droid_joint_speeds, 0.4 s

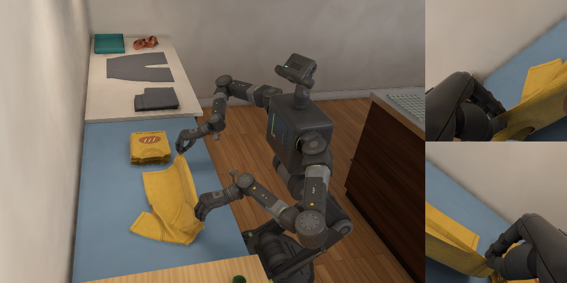R joints 74 64 -94 133 7 -69 89, 465 -222 128, 40 -1 -92, 92 0 40, 0, tips 14 42 125, 22 49 125, 8 54 128, -12 47 122, -28 49 109. L joints 62 62 -81 133 7 -71 83, 465 211 127, 40 0 -92, -92 1 -40, 0, tips 15 -37 125, 21 -52 126, 4 -53 127, -12 -47 122, -27 -49 109. Torso joints 278. Base. Camera 730 1217 1153, -23 -80 -55, -97 24 6

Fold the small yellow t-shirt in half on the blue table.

[-0.19, 0.04, -0.10, 0.08, -0.17, -0.03, 0.11, 1.00, 0.000, 0.000, 0.000, 0.000, 0.000, 0.000, 0.000, 0.000, 0.000, 0.000, 0.000, 0.000, 0.000, 0.000, 0.000, -0.15, 0.04, -0.13, 0.09, -0.13, -0.03, 0.11, 1.00, 0.000, 0.000, 0.000, 0.000, 0.000, 0.000, 0.000, 0.000, 0.000, 0.000, 0.000, 0.000, 0.000, 0.000, 0.000, 0.000, 0.000, 0.000, 0.000]
